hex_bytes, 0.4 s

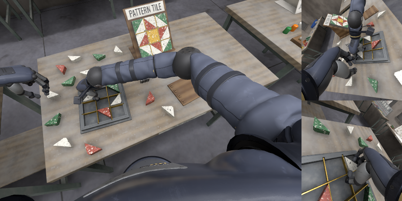R -290 589 340, -2 100 -2, -89 0 45, 20, tips 17 22 107, 17 70 108, 6 45 62, -10 42 56, -22 42 51. L -390 422 260, 0 100 0, -72 0 -70, 12, tips 16 -34 124, 24 -60 126, 7 -60 125, -10 -40 66, -21 -39 60. Base. Camera 611, 0 88 48, 100 0 0

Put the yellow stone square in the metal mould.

8068017CF8018007E4C057FD7FC7F37FF8147F38008018528077E68527FF7F2838800800800800800800E12800800800800800800800800800800800800800800800800800800
